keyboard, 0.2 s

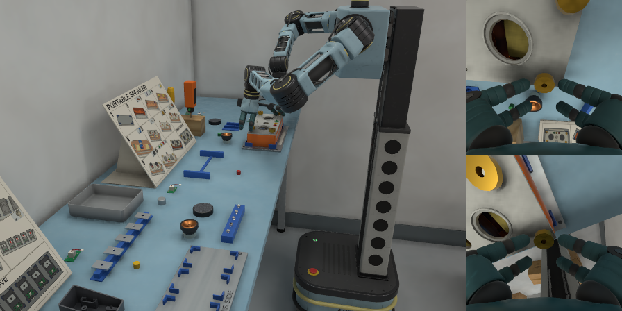R 213 531 1712, 11 99 -9, 63 0 78, 35, tips 19 -26 110, 19 25 110, -19 25 110, -19 -25 110. L 48 532 1530, -14 99 2, -14 1 -99, 34, tips 19 25 110, 19 -25 110, -19 -25 110, -19 25 110. Base. Camera 597, 0 39 92, 100 1 0

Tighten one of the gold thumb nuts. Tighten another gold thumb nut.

R> x5 thumb 0 4 -1 index 0 -5 -1 middle 0 -4 -1 ring 0 3 -1 L> x5 thumb 0 -4 -1 index 0 4 -1 middle 0 4 -1 ring 0 -4 -1
